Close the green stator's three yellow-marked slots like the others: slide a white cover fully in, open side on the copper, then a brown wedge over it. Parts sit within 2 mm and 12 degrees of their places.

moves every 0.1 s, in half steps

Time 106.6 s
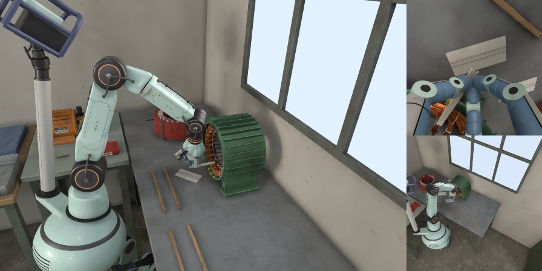C530 R493680504492596527467472590000t500487645i507502646m496501647e425572478

R523500510
R523500508500500498500
R525502508
R525504508502500498500
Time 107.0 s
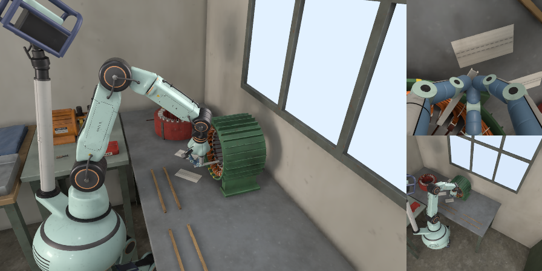C530 R498680506493596527467473590000t500487645i507502646m496501647e429573478

R525504510503502494500
R523504510501502492500
R519504509501502494500
R513504506503502496500
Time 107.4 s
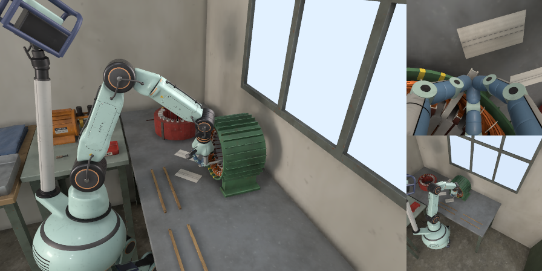C530 R503681508497596528467473590000t500487645i507502646m496501647e432574479

hold
R502500500500500498500
hold
hold
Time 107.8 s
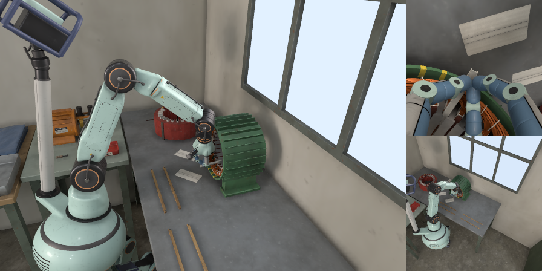C530 R504682508498596529467472590000t500487645i507502646m496501647e432574479

Rt500505497
Rt500503498i494499496m506498495
Rt500499500i502503499m497503498
Rt500496501i507506501m491507500
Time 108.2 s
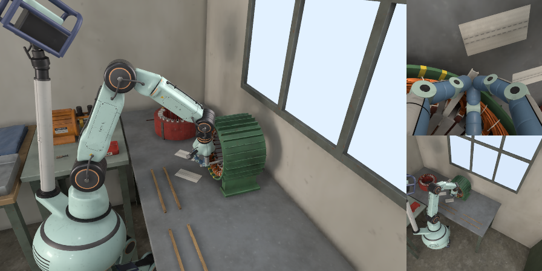C530 R504682508498596529467472590002t500487645i508503645m494502645e432574479

Rt500495502i507506501m491507501
hold
Rt500499501m496502501
hold
hold
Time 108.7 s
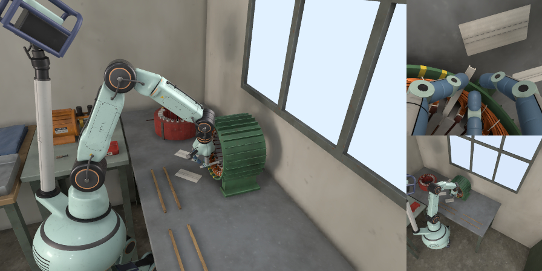C530 R504681508498596529467472590017t500483647i514508646m486508647e432574479

R493498495501490496500t500506500i496498501m505497500
R486496489499478492500i496498500
R478498484500472490500t500506500i496498500
R475504481500466488500t500506500i495497500m505497500
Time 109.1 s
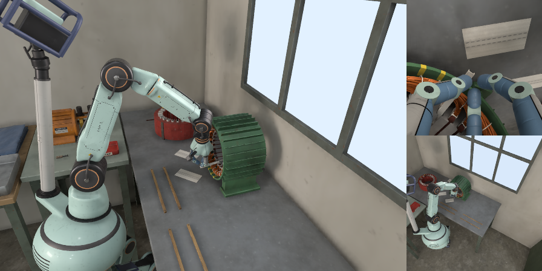C530 R501681506499596529454474585008t500489647i511506647m490506647e429573478

R473506481500464486500t500506500i495497500m505497500
R476508484498464486500t500506500i495497500m505497500
R485514491498466487500i495497499m504498499
R498520502500470490500t500505497i494497497m506496496
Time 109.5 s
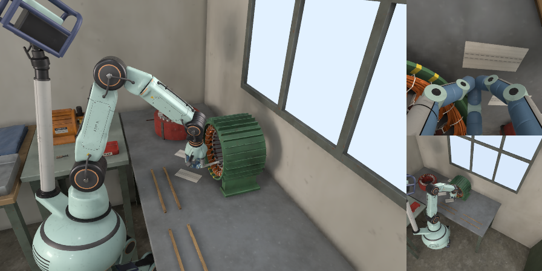C530 R496683503502596528431481569000t500493648i508505648m493504648e425572477

R509516508499482492500t500506497i494496497m507496496
R521504508501496492500
R527494509504502490500i494496497m507496497
R531492509504504489500
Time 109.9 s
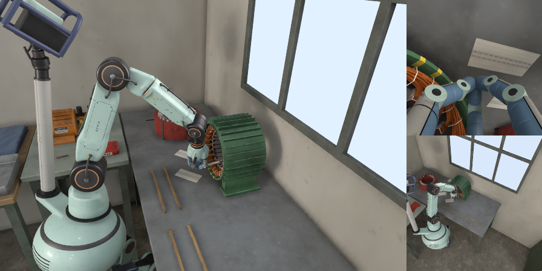C530 R500684505506595530425485564000t500494648i507504648m494504648e427572478

R533492512504504489500t500506497i493496496m508495496
R533492512504504489500i494496496m506496496
R533494512504504487500t500505497
R533496512504504487500t500506497
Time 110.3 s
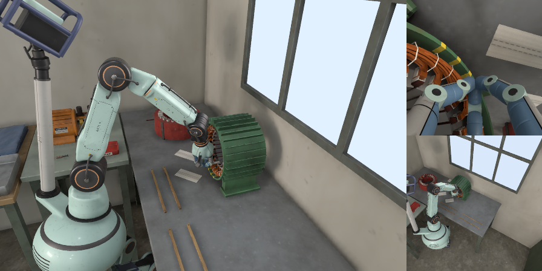C530 R508683507515593532425490566000t500494647i507504647m494504648e428573478

R533496510506504487500m507495496
R533496510506504489500i493496496
R529498509504502490500t500507497i492495496m508494496
R523498510501502492500m509494495
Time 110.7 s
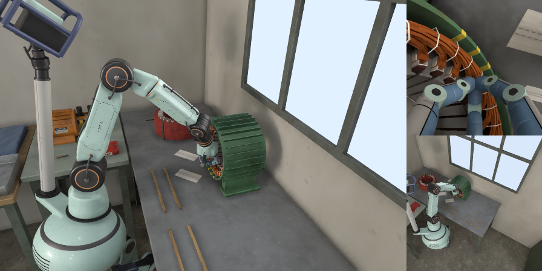C530 R515682509523591535426493567000t500494647i507504647m494504648e430573479

R517500507t500508496i491495495
R511500504500500498500i492495495
hold
hold
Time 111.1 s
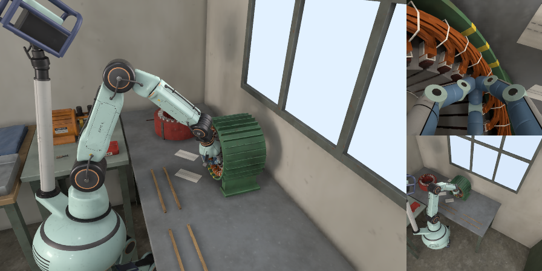C530 R517682510525590535426495567000t500494647i507504647m495505648e431574479

Ri491494495
hold
R500500500t500509496i489493494m510492494
R489498496500500502500t500511494i487492492m512491492
R471494489499500506500m513491492
R445490478498502514500t500509495i489493493m511493493
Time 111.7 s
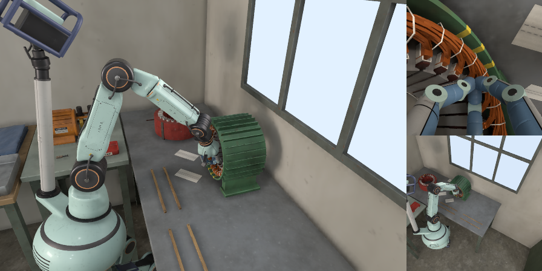C530 R514682509524591535426493567000t500494647i506504647m494504648e429573478

R424488471496506522500t500510495m512492493
R412490469495512530500m512492492
R409492476492516533500
R408494503495516530500t500509495m511492493
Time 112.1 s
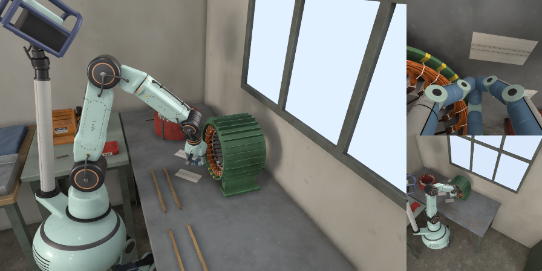C530 R496679503509595530434482573000t500494647i506504647m494504648e420570476

R409496533496512522500
R419498561500508512500t500505498i495497497m505496497
R428500579501506504500
R433502586502504502500t500504498m505497497
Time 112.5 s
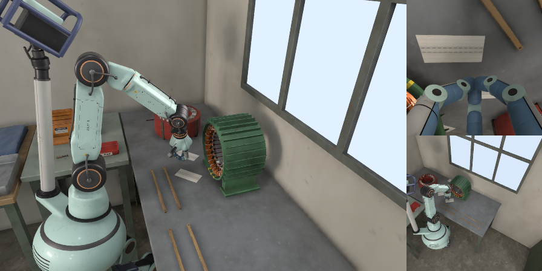C530 R478679515502596529442477578000t500494648i507504648m494504648e410568475

R435502586504504501500i495497497
R435502586504504501500t500504497
R435502586504504501500
R434502588504504501500t500505497i494497497m506496496
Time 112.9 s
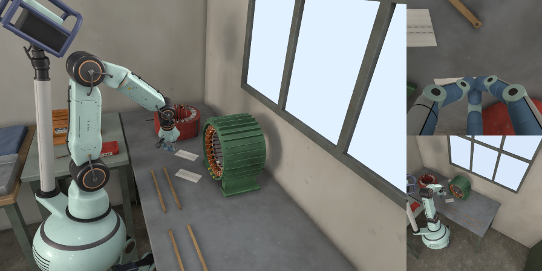C530 R464679533503595530444477580000t500493647i507504647m494504648e407567473

R434502588504504501500
R435502586506504501500
R437502587506504503500m506497497
R434502588504504503500
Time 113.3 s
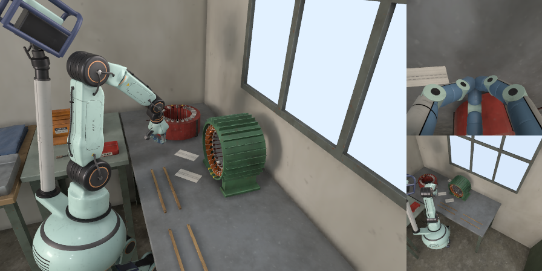C530 R450680552504595532447474581000t500493647i507504647m494504647e409567474

R434502588504504501500
R434502588504504501500
R434502588504504501500t500504498
R434502588504504501500
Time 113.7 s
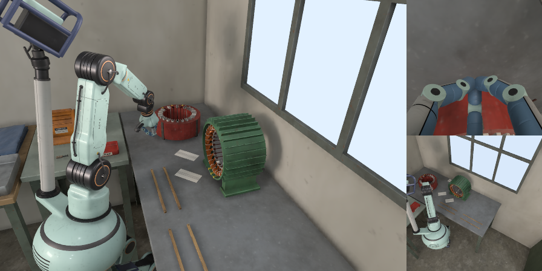C530 R436680571505594534450473582000t500493647i507504647m494505648e412570483

R435502586504504501500i495497497
R435502586506504501500
R434502588
R435502586504504501500
